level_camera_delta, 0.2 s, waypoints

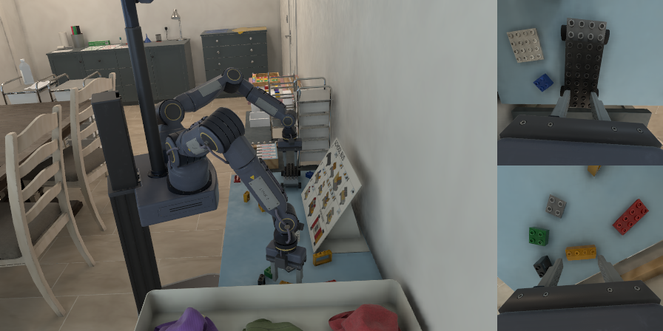R 59 836 955, 0 100 0, 88 0 -47, 67. L 143 809 1731, 0 100 0, -100 0 9, 38. Base. Camera 883, -3 42 91, 100 7 0

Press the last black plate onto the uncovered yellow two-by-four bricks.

R501500501500499500500 L499517500500500501500 B500500500
